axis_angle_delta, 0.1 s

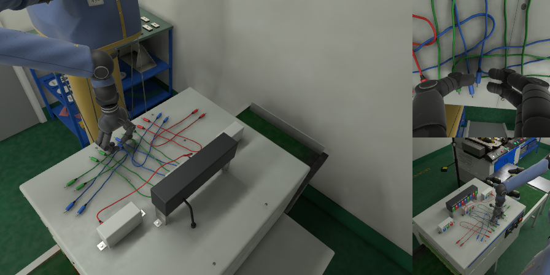R 627 -323 28, 7 0 -100, 5 -100 1, 23, tips 0 -23 159, 15 22 160, -15 22 160. Base. Camera 1302 -660 887, -41 54 -74, 73 68 9

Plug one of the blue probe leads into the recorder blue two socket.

position: 0.4 0.3 -1.3; rotation: 0.11 -0.60 -0.79 3.3; gripper: 1.7; thumb: 0.0 0.2 0.0; index: 0.0 -0.5 0.0; middle: 0.0 -0.5 0.0
base: 0.0 0.0 0.0
